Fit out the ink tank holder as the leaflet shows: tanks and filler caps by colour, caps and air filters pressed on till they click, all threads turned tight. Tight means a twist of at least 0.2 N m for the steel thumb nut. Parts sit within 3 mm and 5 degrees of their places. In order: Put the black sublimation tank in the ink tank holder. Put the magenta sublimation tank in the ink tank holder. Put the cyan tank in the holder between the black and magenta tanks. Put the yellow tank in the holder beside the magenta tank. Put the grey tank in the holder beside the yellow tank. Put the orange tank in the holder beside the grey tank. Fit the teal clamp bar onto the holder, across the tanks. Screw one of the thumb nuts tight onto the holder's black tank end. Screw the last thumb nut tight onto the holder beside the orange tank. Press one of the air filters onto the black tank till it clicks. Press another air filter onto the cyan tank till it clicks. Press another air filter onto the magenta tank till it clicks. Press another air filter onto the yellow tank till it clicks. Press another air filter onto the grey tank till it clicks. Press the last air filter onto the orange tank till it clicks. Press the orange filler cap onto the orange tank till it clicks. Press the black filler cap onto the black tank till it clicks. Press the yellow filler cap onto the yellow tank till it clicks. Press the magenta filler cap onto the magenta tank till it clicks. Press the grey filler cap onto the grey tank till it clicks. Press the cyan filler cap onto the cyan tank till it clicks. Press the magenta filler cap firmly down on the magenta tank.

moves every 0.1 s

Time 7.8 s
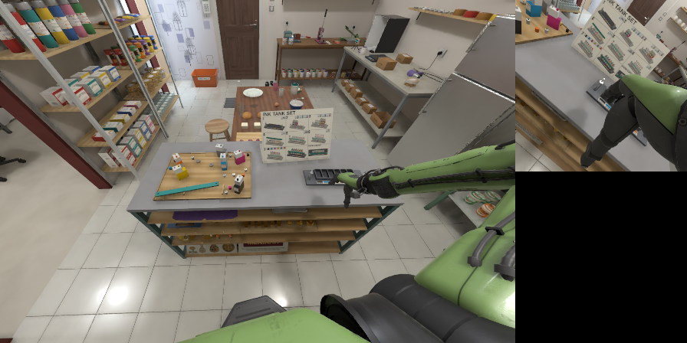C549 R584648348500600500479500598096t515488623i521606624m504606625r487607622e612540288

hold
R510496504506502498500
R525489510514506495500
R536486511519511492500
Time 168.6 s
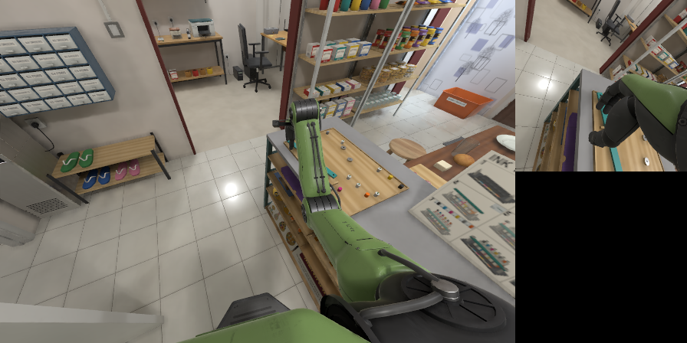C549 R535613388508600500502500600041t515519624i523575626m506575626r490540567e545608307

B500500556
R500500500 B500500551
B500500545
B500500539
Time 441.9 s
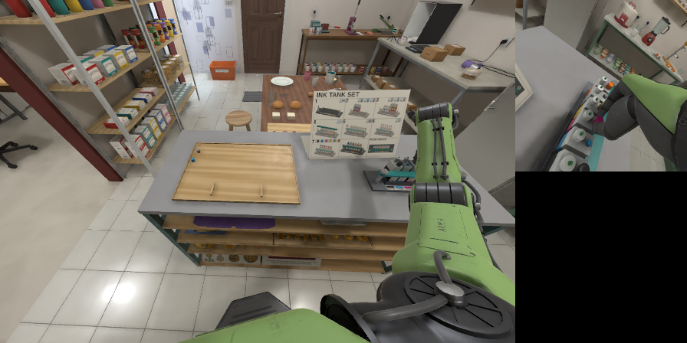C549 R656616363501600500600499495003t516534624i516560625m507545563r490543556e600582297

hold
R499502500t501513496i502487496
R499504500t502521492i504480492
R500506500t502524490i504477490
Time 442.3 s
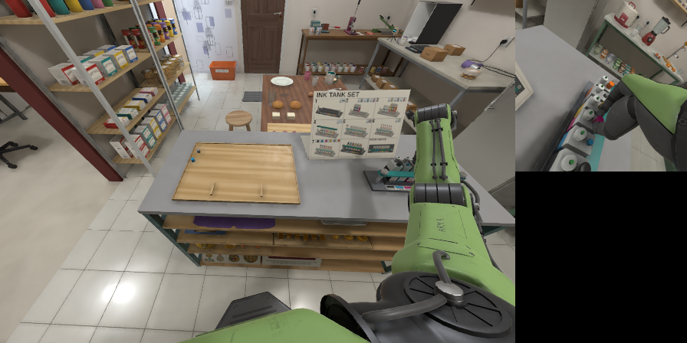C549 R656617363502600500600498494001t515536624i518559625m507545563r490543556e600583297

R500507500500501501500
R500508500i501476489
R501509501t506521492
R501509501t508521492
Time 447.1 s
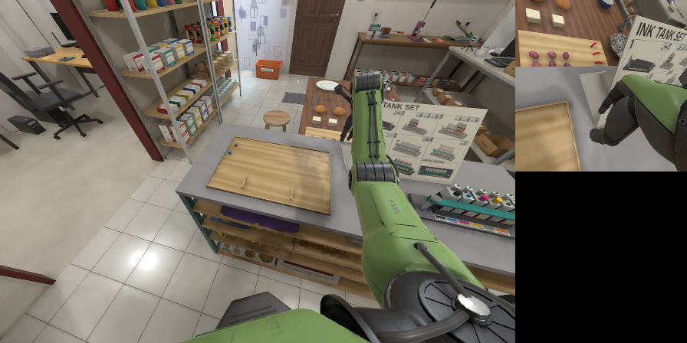C549 R590607388479597485584526548018t515524624i515570626m506543574r490540566e574585313

B500500578
B500500578
B500500576
B500500572
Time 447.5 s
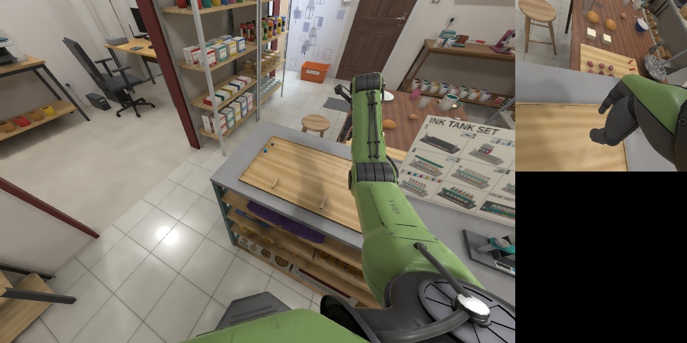C549 R590607387479597485584526548018t515524624i515570626m506543574r490540566e574585313

B500500565
B500500556
B500500546
R501499500 B500500534
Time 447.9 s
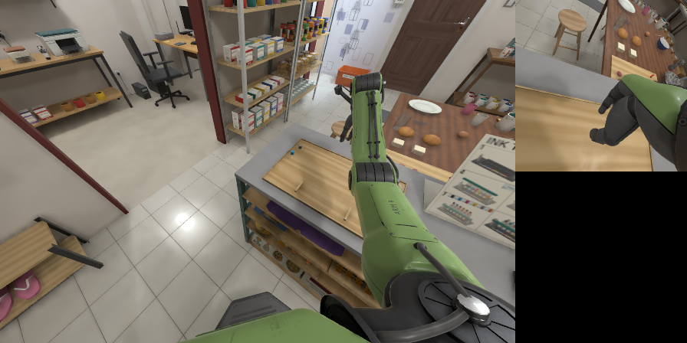C549 R590607387479597485584526548018t515524624i515570626m506543574r490540566e573585314

B500500520
R501499500 B500500508
R502500499
hold
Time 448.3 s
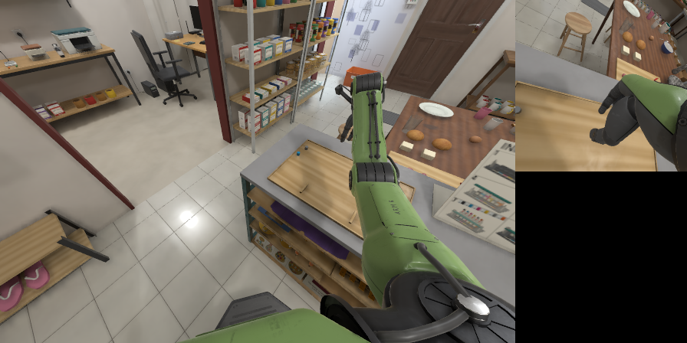C549 R591607387479597485584526548018t515524624i515570626m506543574r490540566e572585315

hold
hold
R488506510503495500500
R477512521506490499500
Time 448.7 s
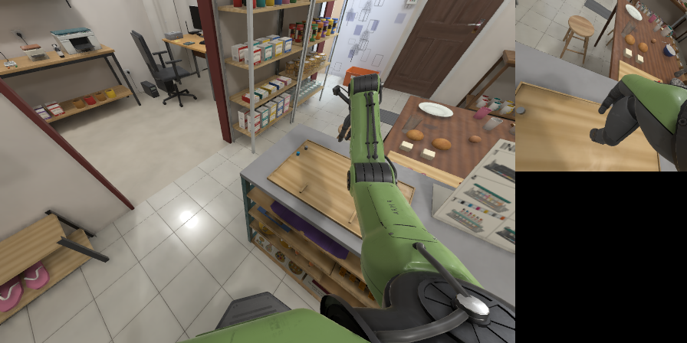C549 R588609390480597487581524553018t515524624i515570626m506543574r490540566e571585316

R467519529508486499500
R462521533510484499500
R459523535512483499500
R460524534514483498500
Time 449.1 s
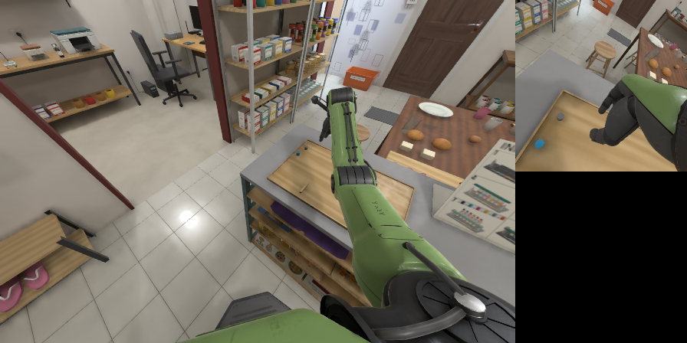C549 R573618404484599497567513573018t515524624i515570626m506543574r490540566e562589317

R463525532514484498500
R469526527513487498500
R482527517509492499500
R495528506
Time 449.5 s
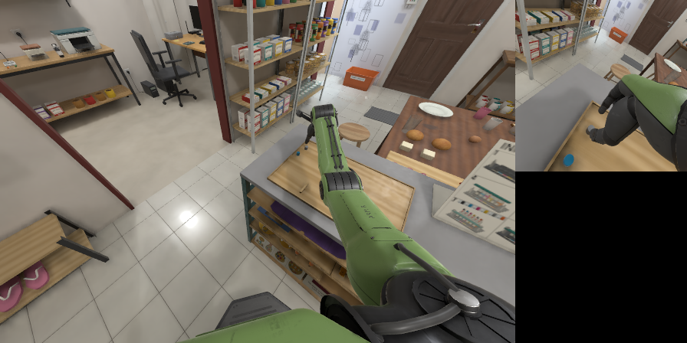C549 R563628413486599508555501584018t515524624i515570626m506543574r490540566e556594315

R502518501
hold
hold
hold
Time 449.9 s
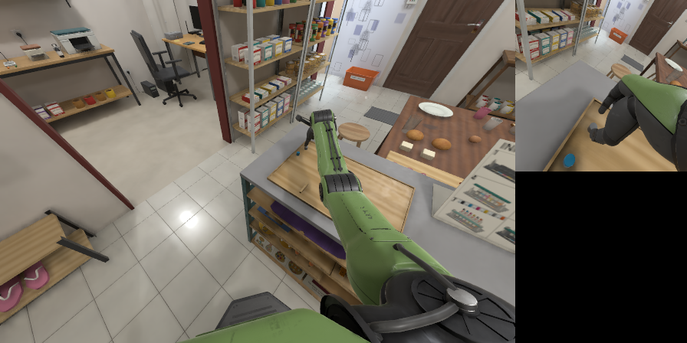C549 R563632414486598509555500584018t515524624i515570626m506543574r490540566e556596315

R500508499t500501500i500497499
R500515499t500505499i500493498m500500498r500500498
R500518499t500507500i500492500m500500501r499500500
R500515500t500510501i500491501r500500501
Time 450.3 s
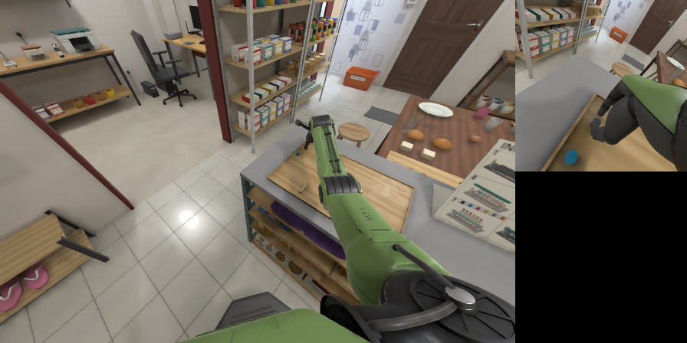C549 R563638413485598509555500584009t515529624i516563625m506543574r490540565e556597314

R499510500t500509501i500493501r500500501
Rt500503499i500496499m500500499
R500500500t500506498i501494498m500500497r500500497
Rt501505498
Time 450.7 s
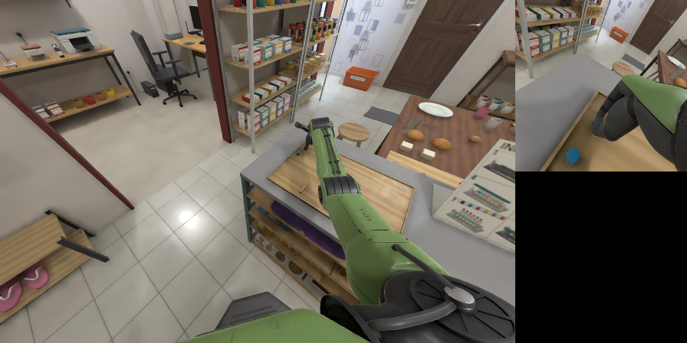C549 R563640413485598509554500584004t515532624i516559625m506543573r490540565e555597314

Rt501508498i501493498m500500497r500500497
R500497500m500500497r500500497
R500485500m500500497
R500474501m500500497r500500497
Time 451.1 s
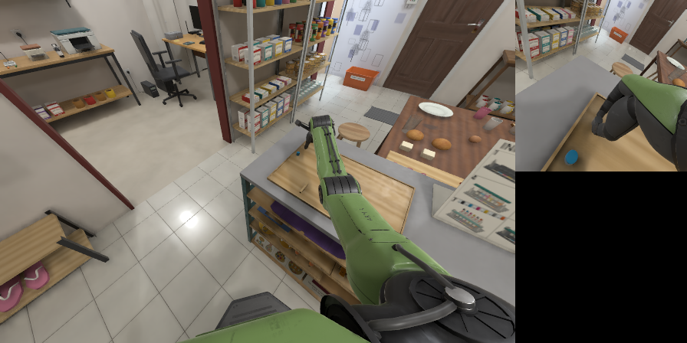C549 R563636413485598510555500584003t515533624i516559625m507544569r490540561e556597314

R500479500
Rm500500497r500501498
hold
hold
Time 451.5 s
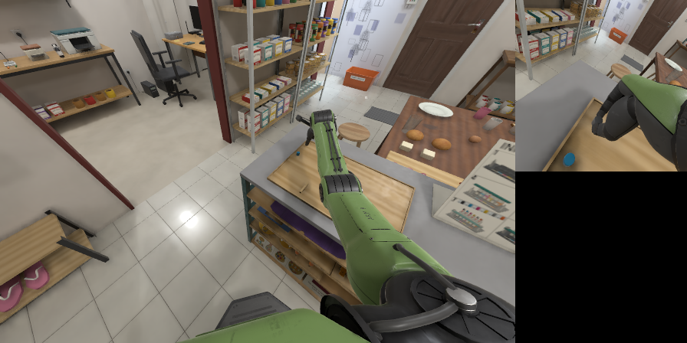C549 R563633413486599509555500584003t515533624i516559625m507544566r490541559e556596315

hold
R514488493496505500500
R529477486493510501500
R541472481492513501500
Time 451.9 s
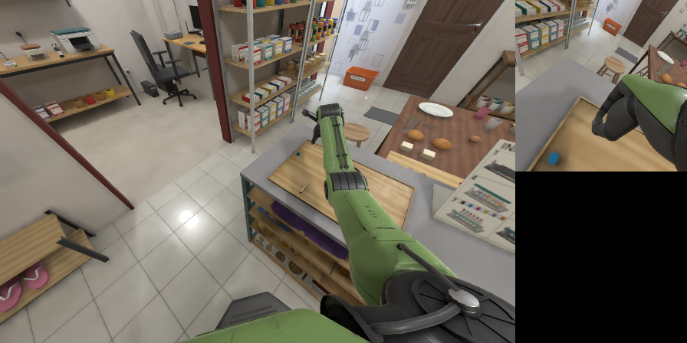C549 R571627410486599505562505578003t515533624i516559625m507544566r490541559e559594315

R544474478491514500500
R547474476492515500500
R546475475493515500500
R546476474495517500500
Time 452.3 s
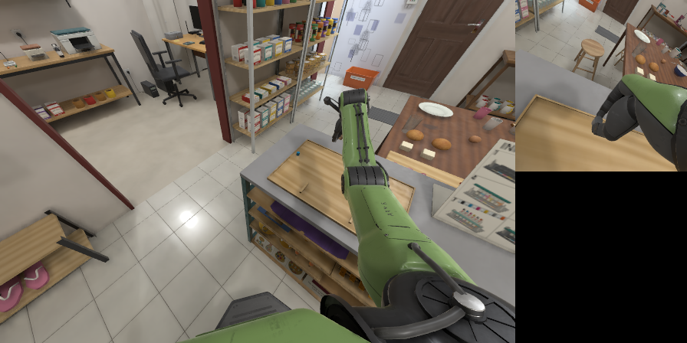C549 R588617401485599498576513564003t515533624i516559625m507544566r490541559e568588315

R547476472496518500500
R546476471497519500500
R544476470497519500500
R542476468498520500500
